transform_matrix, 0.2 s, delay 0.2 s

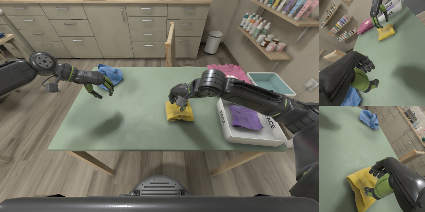R 443 -82 86, 1 -3 -100, 79 61 -1, 41, tips 15 19 125, 21 75 126, 4 75 125, -13 75 122, -28 77 110. L 481 249 116, 5 -13 -99, -35 92 -14, 31, tips 15 -24 124, 21 -70 125, 4 -70 125, -12 -71 122, -27 -72 109. Base. Head 0 52. Camera 97 1 522, 62 0 -79, 0 -100 0
right matrix: -0.608 0.794 0.009 0.443 0.793 0.608 -0.029 -0.082 -0.028 -0.011 -1.000 0.086; gripper: 0.041; thumb: 0.015 0.019 0.125; index: 0.021 0.075 0.126; middle: 0.004 0.075 0.125; ring: -0.013 0.075 0.122; little: -0.028 0.077 0.110
left matrix: -0.934 -0.355 0.050 0.481 -0.358 0.924 -0.134 0.249 0.001 -0.143 -0.990 0.116; gripper: 0.031; thumb: 0.015 -0.024 0.124; index: 0.021 -0.070 0.125; middle: 0.004 -0.070 0.125; ring: -0.012 -0.071 0.122; little: -0.027 -0.072 0.109
base: 0.000 0.000 0.000
head: -0.001 0.906

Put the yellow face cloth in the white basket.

right matrix: -0.792 0.608 -0.062 0.455 0.611 0.786 -0.093 -0.069 -0.008 -0.112 -0.994 0.087; gripper: 0.044; thumb: 0.015 0.018 0.125; index: 0.021 0.076 0.126; middle: 0.004 0.076 0.125; ring: -0.013 0.076 0.122; little: -0.028 0.078 0.110
left matrix: -0.934 -0.355 0.050 0.480 -0.358 0.924 -0.134 0.249 0.001 -0.143 -0.990 0.116; thumb: 0.015 -0.023 0.124; little: -0.027 -0.073 0.109
